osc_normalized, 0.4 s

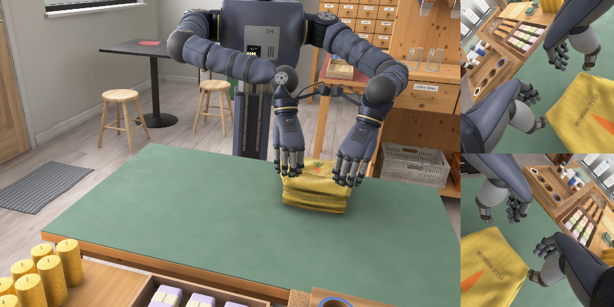R 610 59 139, -21 8 -98, 98 5 -20, 36, tips 15 22 125, 21 72 125, 4 72 126, -13 73 122, -28 75 109. L 649 182 139, -22 6 -97, -78 59 21, 36, tips 15 -22 124, 21 -72 125, 4 -72 125, -13 -73 122, -28 -74 109. Base. Camera 1490 -128 583, -90 2 -43, 1 100 3

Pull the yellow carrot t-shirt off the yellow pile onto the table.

[0.000, 0.000, 0.003, 0.000, 0.000, 0.000, 0.26, 0.000, 0.000, 0.000, 0.000, 0.000, 0.000, 0.000, 0.000, 0.000, 0.000, 0.000, 0.000, 0.000, 0.000, 0.000, 0.002, 0.000, 0.002, 0.000, 0.000, 0.000, 0.26, 0.000, 0.000, 0.000, 0.000, 0.000, 0.000, 0.000, 0.000, 0.000, 0.000, 0.000, 0.000, 0.000, 0.000, 0.000, 0.000, 0.000, 0.000]
